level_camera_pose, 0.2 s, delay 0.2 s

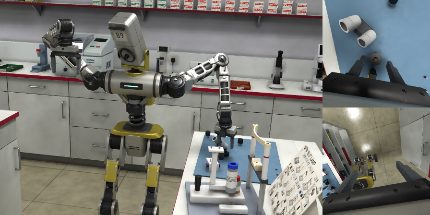R -433 363 1807, 0 100 0, -98 0 18, 110. L 382 771 1980, 13 97 22, 85 1 -52, 61. Base. Camera 846, 1 28 96, 100 -4 0
R392591702500600500402500518110 L596693745513597522585501448061 B500500500

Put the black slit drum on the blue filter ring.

L596701745514597522585499447061
